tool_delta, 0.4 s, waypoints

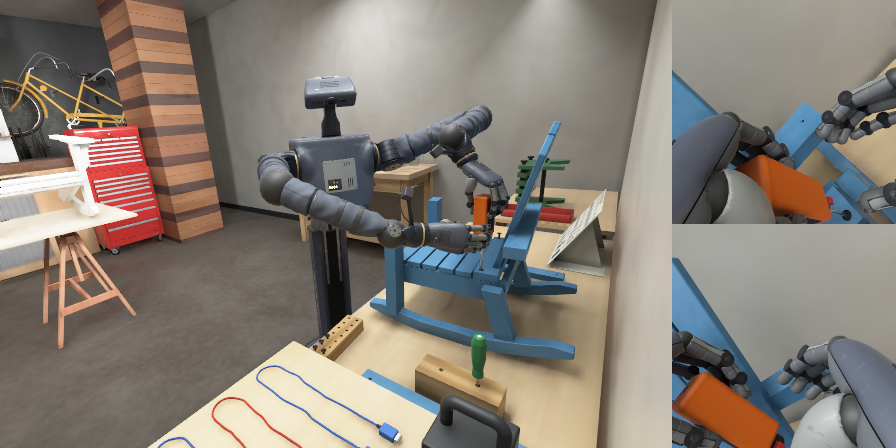R 333 288 812, 75 14 64, 65 0 -76, 60, tips 15 10 124, 21 84 126, 4 84 125, -12 85 121, -27 87 109. L 375 262 852, 1 100 1, -63 0 77, 36, tips 11 -20 124, 22 -70 125, 5 -73 125, -12 -75 121, -27 -69 109. Base. Camera 664, -2 30 95, 100 7 0

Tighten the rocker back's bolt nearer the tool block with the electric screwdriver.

R500500499t500500500m500500501r500500500l499500500 L500501499500500516484t511467489i499514496m499509497r500505499l500500500 B500500500
